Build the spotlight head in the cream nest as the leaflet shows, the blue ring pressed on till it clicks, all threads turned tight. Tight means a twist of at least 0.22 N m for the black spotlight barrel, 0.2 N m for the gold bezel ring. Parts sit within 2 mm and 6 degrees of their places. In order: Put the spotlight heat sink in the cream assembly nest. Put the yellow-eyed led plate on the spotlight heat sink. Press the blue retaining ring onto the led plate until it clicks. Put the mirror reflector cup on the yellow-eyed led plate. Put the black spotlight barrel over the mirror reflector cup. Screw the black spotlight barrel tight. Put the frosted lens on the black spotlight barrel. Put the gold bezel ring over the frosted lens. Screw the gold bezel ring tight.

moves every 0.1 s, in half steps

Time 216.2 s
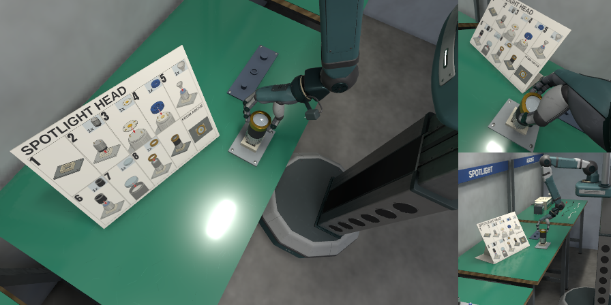C566 R537657343485595473412499548050t518513625i524575625m506579626e544525350

hold
Rt501520497m499487497
Rt501515498i499494499m500490498
Rt500505500i500498500m500497500
Rt500499500i500501500m500501500
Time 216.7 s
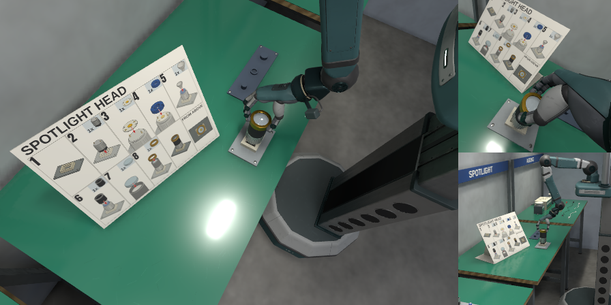C566 R538657344484595473413499549050t520513625i524575625m507579626e544525350

Rt500497500i500503500m500503500
Rt501496500i500505500m500505500
R500500502t498489500i500515500m500512500
Rt496491500i500513500m500509500
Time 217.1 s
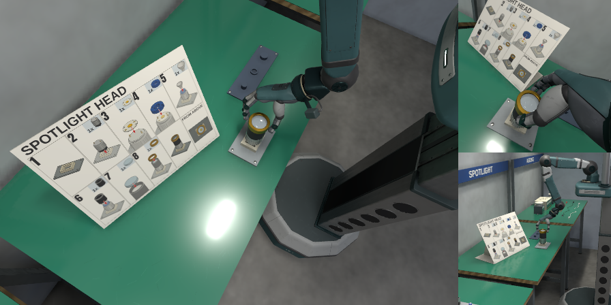C566 R538658344485595473413500549063t520507625i524583626m507586626e544525351

Rt496496500i500508500m500505500
R500500500500500500500i500501500
Rt498501500
R500496500m500499500
R500480500
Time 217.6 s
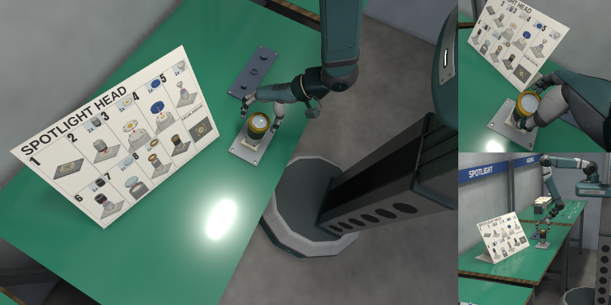C566 R538658344485595473413500550073t516503625i524590625m507591626e544525351

R500462500
R502452500505492497500
R504452497511484494500
R505462493515478493500
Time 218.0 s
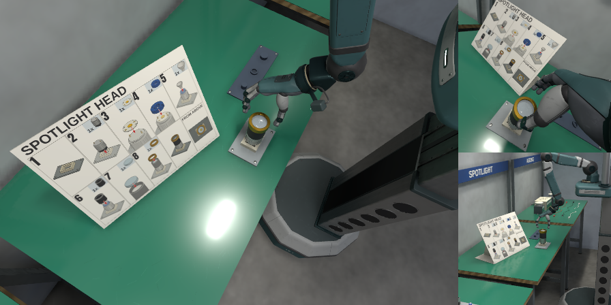C566 R538649344488596476411500545072t515503625i524590625m507590626e546514350

R504474491517474493500
R504480491519472492500
R505480493519472494500
R507480493520472496500
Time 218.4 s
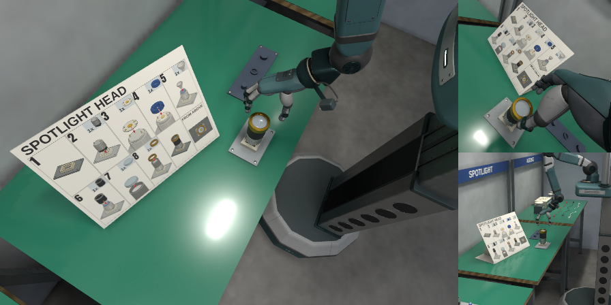C566 R540644343496599488404500527072t515503625i524590625m507590626e549506348

R507482493518472496500
R505484493516474497500
R505488493514480497500
R501492496508488498500
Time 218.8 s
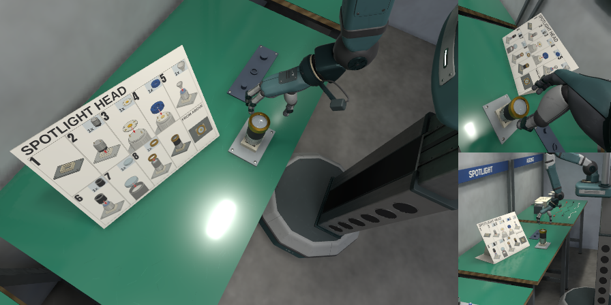C566 R541640342500600499400500508072t515503625i524590625m507590626e551502345

hold
hold
R500500500
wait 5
R500500498
hold
hold
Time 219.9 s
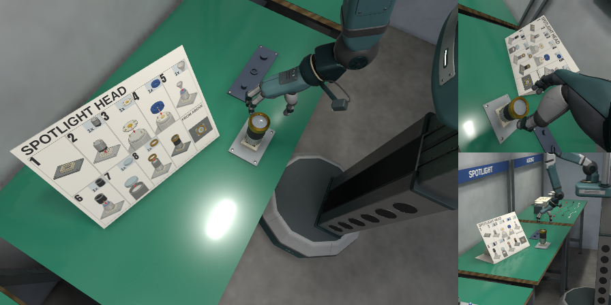C566 R541640342500600500400500507072t515503625i524590625m507590626e551501345

hold
R498510500508490500500t500503500i500496500m500496500
R494520499515478501500
R491528498518472500500
